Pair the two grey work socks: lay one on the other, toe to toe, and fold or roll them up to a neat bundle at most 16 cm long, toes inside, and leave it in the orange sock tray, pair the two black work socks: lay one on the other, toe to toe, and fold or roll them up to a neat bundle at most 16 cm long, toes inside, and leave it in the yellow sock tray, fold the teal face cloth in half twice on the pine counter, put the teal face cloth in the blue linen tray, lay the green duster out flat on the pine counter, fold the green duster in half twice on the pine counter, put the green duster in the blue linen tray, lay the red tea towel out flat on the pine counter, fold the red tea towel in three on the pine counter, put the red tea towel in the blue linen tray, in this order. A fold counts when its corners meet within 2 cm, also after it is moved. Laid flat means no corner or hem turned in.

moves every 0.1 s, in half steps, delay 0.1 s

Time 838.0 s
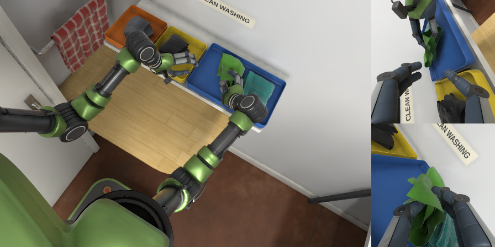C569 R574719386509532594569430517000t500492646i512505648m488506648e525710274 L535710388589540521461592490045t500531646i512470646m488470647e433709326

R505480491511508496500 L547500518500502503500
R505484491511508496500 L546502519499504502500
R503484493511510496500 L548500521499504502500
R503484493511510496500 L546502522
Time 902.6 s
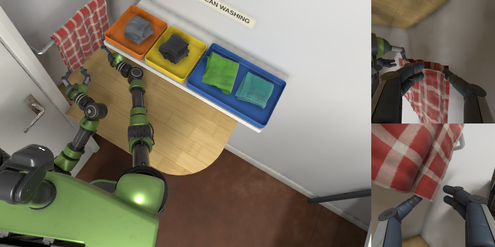C569 R441771465469453583590457509040t500471646i512528647m488528647e487774336 L410770410477516596403486480034t500526646i512475646m488475647e397803296

R501482498 L506484502
hold
hold
hold
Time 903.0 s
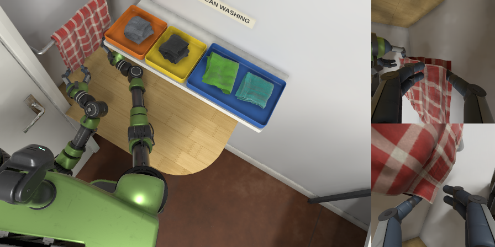C569 R441769465469453583590457509040t500471646i512528647m488528647e487774336 L411768411477516596403486480034t500526646i512475646m488475647e398802298

hold
hold
hold
hold
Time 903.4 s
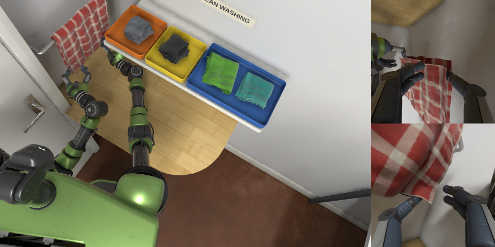C569 R441768465469453583590457509040t500471646i512528647m488528647e487774336 L411768411477516596403486480034t500526646i512475646m488475647e398802298

hold
hold
hold
hold
